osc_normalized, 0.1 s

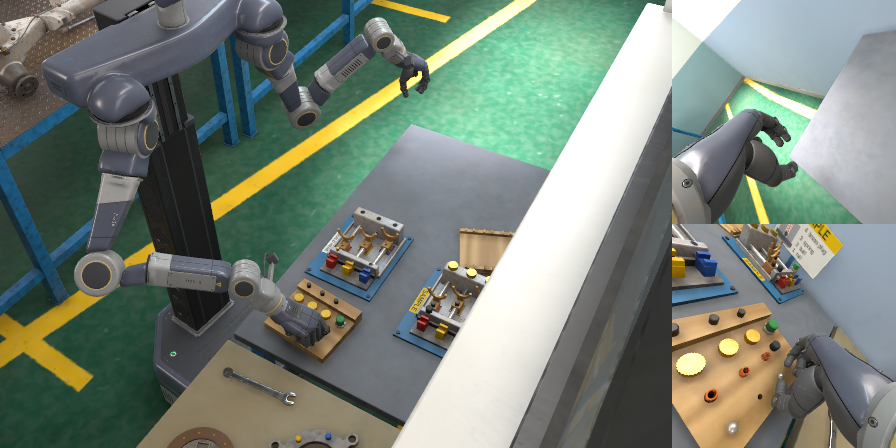R 482 -150 24, 5 2 -100, 91 41 5, 12, tips 17 28 107, 18 66 108, 7 44 74, -10 40 66, -21 39 60. L 284 601 221, 0 0 -100, -38 -92 0, 32, tips 15 -23 124, 23 -70 125, 6 -70 125, -10 -40 66, -22 -39 59. Base. Camera 1122 -849 1358, -43 55 -71, 80 60 -2

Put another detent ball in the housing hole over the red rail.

[-0.006, 0.000, -0.020, 0.000, 0.000, 0.000, 0.75, 0.000, 0.000, 0.000, 0.000, 0.000, 0.000, 0.000, 0.000, 0.000, 0.000, 0.000, 0.000, 0.000, 0.000, 0.000, 0.000, 0.000, 0.000, 0.000, 0.000, 0.000, 0.32, 0.000, 0.000, 0.000, 0.000, 0.000, 0.000, 0.000, 0.000, 0.000, 0.000, 0.000, 0.000, 0.000, 0.000, 0.000, 0.000, 0.000, 0.000]
